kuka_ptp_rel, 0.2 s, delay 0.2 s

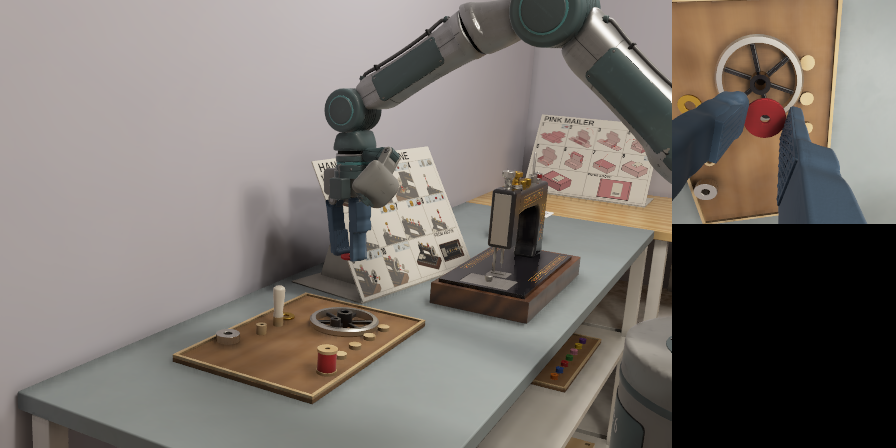R joints 27 42 81 2 63 -76, 579 -270 147, -8 8 -99, -73 67 12, 30. Torso joints 167. Base. Camera 472 1104 521, 10 -97 -23, -99 -12 5

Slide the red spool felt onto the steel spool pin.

PTP_REL {A1 -0.06, A2 0.09, A3 -0.12, A4 -0.03, A5 0.05, A6 0.08}
GRIP(28.1)
SET_base({forward -16.7, left -41.4, turn_left 0.00})
